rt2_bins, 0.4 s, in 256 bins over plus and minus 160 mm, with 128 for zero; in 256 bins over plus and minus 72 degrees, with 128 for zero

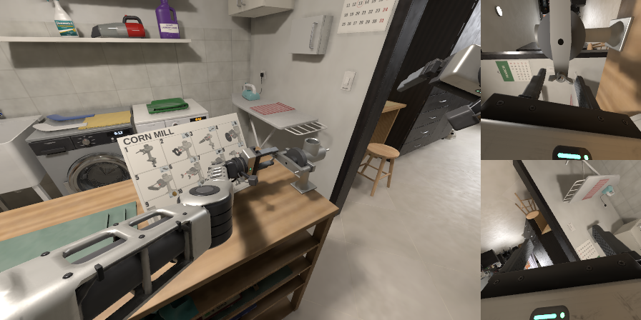R 596 -269 1264, 88 0 -47, 18 93 33, 110. L 712 48 1010, 67 -74 1, 19 16 -97, 54. Base. Head 14 32. Camera 127 21 1354, 82 20 -53, 24 -97 0

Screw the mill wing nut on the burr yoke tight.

0 128 128 128 128 128 128 0 128 128 128 60 190 105 130 128 128 128 128 128
